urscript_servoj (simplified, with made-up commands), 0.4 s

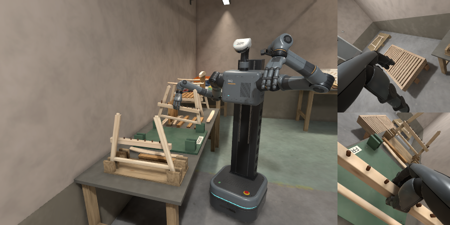R joints -48 19 68 130 87 -93 -57, 134 -557 228, 0 -10 -99, 93 36 -3, 19, tips 17 27 123, 25 63 124, 6 63 124, -14 63 121. L joints 52 82 -12 119 81 -97 45, 530 293 549, 0 0 -100, -100 0 0, 96, tips 17 13 122, 29 -106 123, 6 -107 125, -18 -107 121. Torso joints 593. Base. Camera 1582 531 703, -74 -62 -27, -63 77 -4
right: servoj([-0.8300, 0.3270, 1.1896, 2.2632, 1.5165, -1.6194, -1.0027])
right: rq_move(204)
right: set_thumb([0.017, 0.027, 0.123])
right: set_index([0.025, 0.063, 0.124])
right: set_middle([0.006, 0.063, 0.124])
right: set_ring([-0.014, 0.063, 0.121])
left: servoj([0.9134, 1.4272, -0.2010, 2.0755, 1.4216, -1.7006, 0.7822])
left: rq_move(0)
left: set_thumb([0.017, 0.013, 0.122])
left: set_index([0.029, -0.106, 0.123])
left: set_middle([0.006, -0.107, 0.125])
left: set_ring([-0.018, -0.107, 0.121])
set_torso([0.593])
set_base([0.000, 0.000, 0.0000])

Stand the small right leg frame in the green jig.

right: servoj([-0.7853, 0.4195, 1.1322, 2.1038, 1.5217, -1.6432, -0.9985])
right: rq_move(243)
right: set_thumb([0.023, 0.074, 0.099])
right: set_index([0.023, 0.035, 0.111])
right: set_middle([0.006, 0.050, 0.119])
right: set_ring([-0.014, 0.057, 0.119])
left: servoj([0.9056, 1.4308, -0.1944, 2.0758, 1.4239, -1.6973, 0.7797])
set_base([0.000, 0.000, 0.0001])
